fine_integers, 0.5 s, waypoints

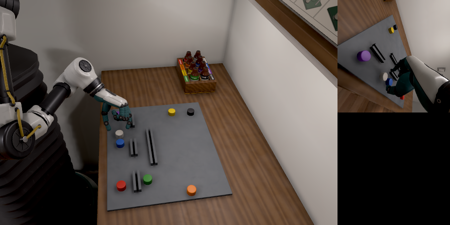R 131 -418 55, -42 -28 -87, 55 -83 0, 31, tips 15 15 124, 15 79 125, 6 43 74, -10 40 66, -21 39 60. Base. Camera -417 -841 735, 68 29 -67, 42 -91 3
13106,-41756,5527,27733,8346,-7424,3107,1476,1511,12429,1534,7893,12506,622,4343,7394,-970,3996,6634,-2136,3933,5977,0,0,0

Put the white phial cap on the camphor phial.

13177,-41641,4663,27728,8376,-7424,2419,1475,2011,12429,1434,7493,12506,666,4308,7344,-1046,4061,6564,-2116,3943,5977,2,-7,-1
